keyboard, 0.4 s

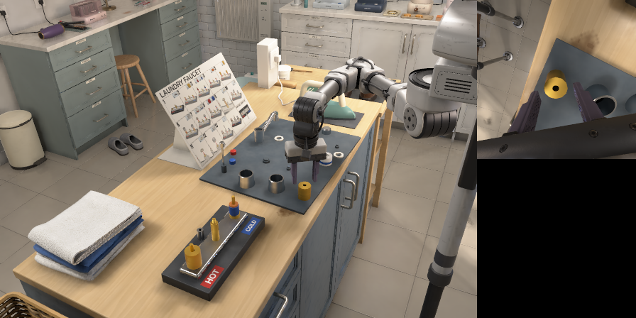R 157 758 1066, 0 100 0, -99 0 -11, 50. Base. Camera 838, -3 54 84, 100 5 0

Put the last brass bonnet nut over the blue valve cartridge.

> d1 f5 w1
